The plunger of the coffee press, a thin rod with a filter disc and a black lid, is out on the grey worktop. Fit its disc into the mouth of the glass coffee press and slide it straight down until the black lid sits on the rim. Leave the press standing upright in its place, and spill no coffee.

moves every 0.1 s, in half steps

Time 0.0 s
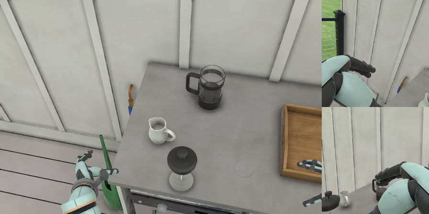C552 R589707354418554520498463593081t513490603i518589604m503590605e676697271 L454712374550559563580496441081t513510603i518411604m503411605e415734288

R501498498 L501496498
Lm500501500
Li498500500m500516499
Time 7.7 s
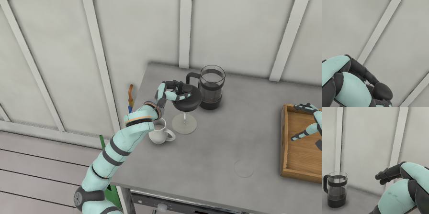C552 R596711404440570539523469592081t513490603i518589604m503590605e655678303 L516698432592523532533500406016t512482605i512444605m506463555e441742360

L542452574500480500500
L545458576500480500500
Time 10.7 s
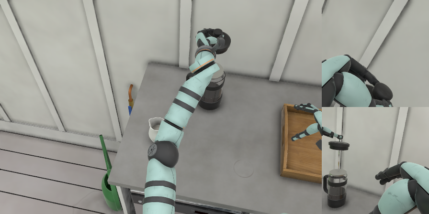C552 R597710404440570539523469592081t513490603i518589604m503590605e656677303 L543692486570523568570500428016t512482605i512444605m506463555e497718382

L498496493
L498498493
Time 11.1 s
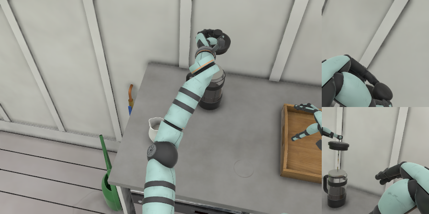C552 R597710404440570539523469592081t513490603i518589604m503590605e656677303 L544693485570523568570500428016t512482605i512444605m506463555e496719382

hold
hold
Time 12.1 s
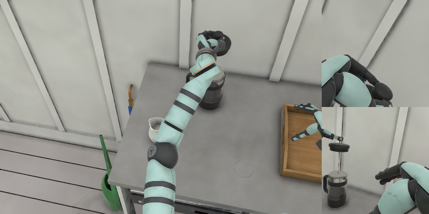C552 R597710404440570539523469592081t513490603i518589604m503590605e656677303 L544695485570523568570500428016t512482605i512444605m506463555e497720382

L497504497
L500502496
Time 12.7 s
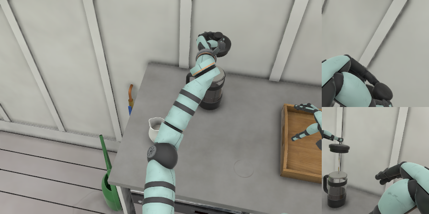C552 R597710404440570539523469592081t513490603i518589604m503590605e656677303 L544696485570523568570500428016t512482605i512444605m506463555e496721382

L497520497
R499498497 L497532497
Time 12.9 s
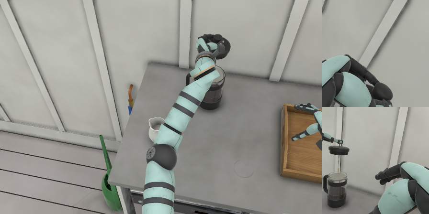C552 R597710404440570539523469592081t513490603i518589604m503590605e656677303 L544699485570523568570500428016t512482605i512444605m506463555e496723382

L497540497e488522502
L497550497
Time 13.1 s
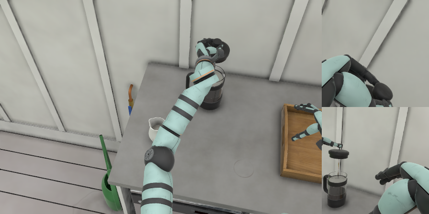C552 R597711404440570539523469592081t513490603i518589604m503590605e656678303 L544704485570523568570500428016t512482605i512444605m506463555e494726382

L497556497
L497558497t502492499i501507499m500499499
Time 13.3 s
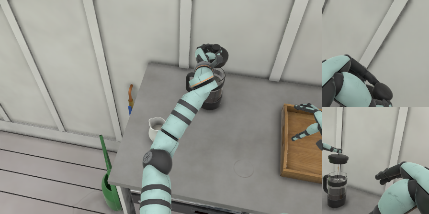C552 R597711404440570539523469592081t513490603i518589604m503590605e656678303 L544711485570523568570500428016t512482605i512444605m506463555e492731382

L497558497
L497556497
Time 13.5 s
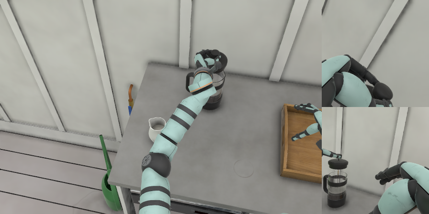C552 R597711404440570539523469592081t513490603i518589604m503590605e656678303 L543718485570523568570500428016t513482605i512444606m506463554e491735381

L500550496
L499540497
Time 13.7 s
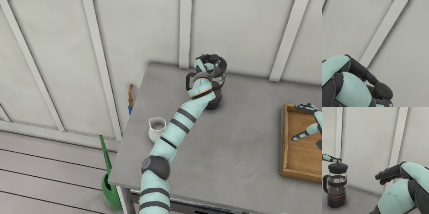C552 R597711404440570539523469592081t513490603i518589604m503590605e656678303 L544724485570523568570500428016t513482605i512444606m506463554e491739381

L497530497
L497520497
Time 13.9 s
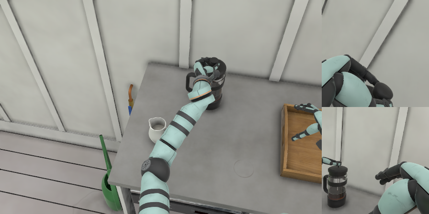C552 R597711404440570539523469592081t513490603i518589604m503590605e656678303 L543727485570523568570500428016t513482605i512444606m506463554e490741380

L499516497
L500516496e500502500
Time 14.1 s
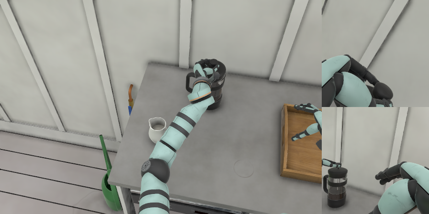C552 R597711404440570539523469592081t513490603i518589604m503590605e656678303 L543729485570523568570500428016t513482605i512444606m506463554e490742380

L500516496
L499512497
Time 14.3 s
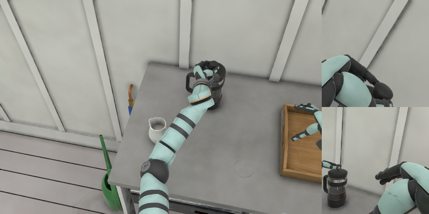C552 R597711404440570539523469592081t513490603i518589604m503590605e656677303 L544731485570523568570500428016t513482605i512444606m506463554e490743380

L499510497
L497506497
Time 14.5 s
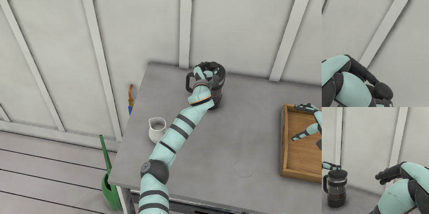C552 R597711404440570539523469592081t513490603i518589604m503590605e656677303 L544732485570523568570500428016t514482605i512444606m506463554e490743379

hold
Lt499492498i501508498
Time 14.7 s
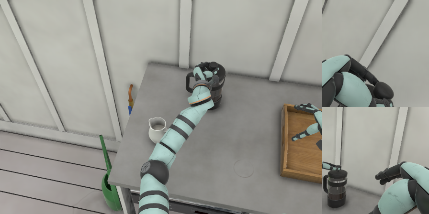C552 R597710404440570539523469592081t513490603i518589604m503590605e656677303 L543732485570522568570500428016t514482605i513444606m506463554e490744379

L499498497
Lt499494499i501506499
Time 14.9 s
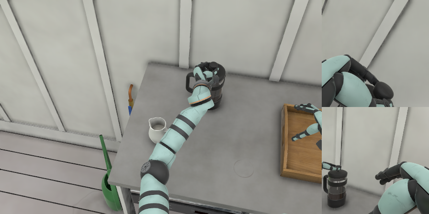C552 R597711404440570539523469592081t513490603i518589604m503590605e656677303 L543732485570523568570500428016t514482605i513444606m506463554e490744379

Lt500498500i500502500
L499496497t500501500i500499500
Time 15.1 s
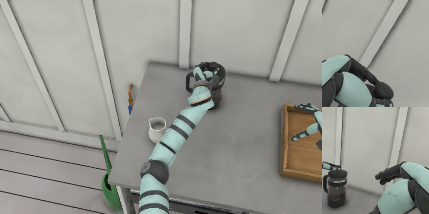C552 R597711404440570539523469592081t513490603i518589604m503590605e656677303 L543732485570523568570500428017t514482605i513444606m506463554e490744379

L499494497t500501500i500499500
L498494495t500502500i500498500
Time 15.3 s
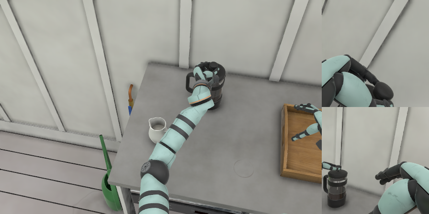C552 R597711404440570539523469592081t513490603i518589604m503590605e656677303 L543732485570523568570500428019t514484605i513442606m506463554e490744379

L491490490t500502500i500497500
L483486483t500505500i500493500m500500501
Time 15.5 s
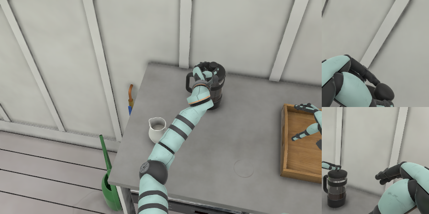C552 R597711404440570539523469592081t513490603i518589604m503590605e656677303 L542731484570523568570500428020t514485605i513441606m506463554e489744379

L476482473t499510500i500488500m500501504
L470480467t499514499i500485499m500501506
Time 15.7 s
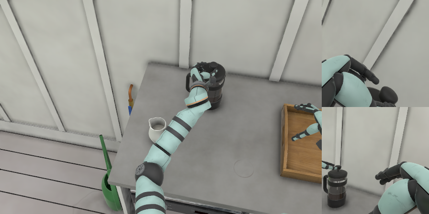C552 R597711404440570539523469592081t513490603i518589604m503590605e656677303 L540730481570523568570500428029t513490605i513434606m506463556e485746379

L460474460t499517499i500483499m500501506
L455472456t500511499m500500505e446508489
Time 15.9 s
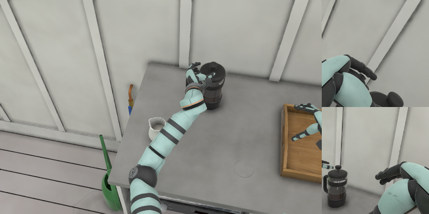C552 R597711404440570539523469592081t513490603i518589604m503590605e656677303 L535727477570523568570500428043t513500604i512423605m506464560e480747377

L454470454t500505500e445504487
L455472456i500498500e451504487
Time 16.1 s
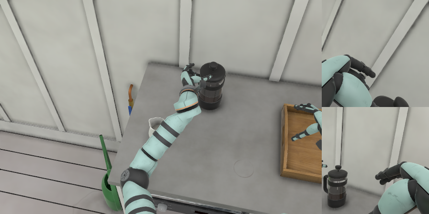C552 R597710404440570539523469592081t513490603i518589604m503590605e656678303 L530724472570522568570500428048t513503604i512419605m506464562e474748376

L462474461e459502488
L469480469
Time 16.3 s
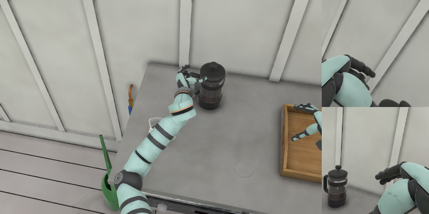C552 R597711404440570539523469592081t513490603i518589604m503590605e656678303 L526722468570523568570500428048t513502604i512419605m506463562e469749374

L477484476
L485488483
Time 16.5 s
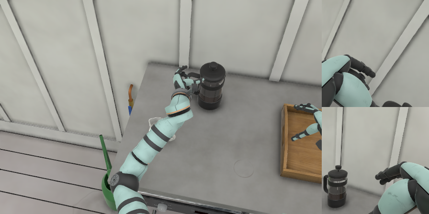C552 R597711404440570539523469592081t513490603i518589604m503590605e656678303 L524721466570523568570500428048t513502604i512419605m506463562e466749373

L493492491
hold
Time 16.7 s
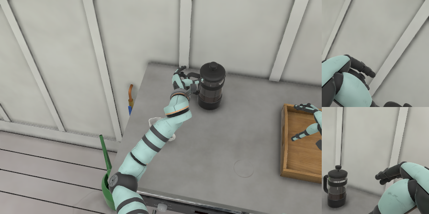C552 R597711404440570539523469592081t513490603i518589604m503590605e656678303 L523721466570523568570500428048t513502604i512419605m506463562e465749373

hold
hold
